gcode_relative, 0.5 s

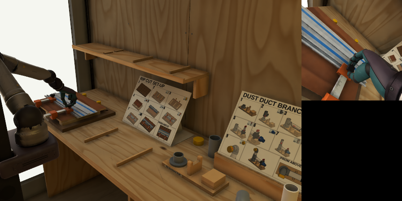R 435 385 103, -1 0 -100, 100 7 -1, 22, tips 11 28 124, 23 64 125, 6 66 125, -10 42 56, -22 41 51. Base. Camera -333 -1229 811, 62 69 -37, 74 -67 -1

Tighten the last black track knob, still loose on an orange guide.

G91 G1 X0.0 Y0.0 Z0.0 A0.0 B0.0 C0.0 S7.0
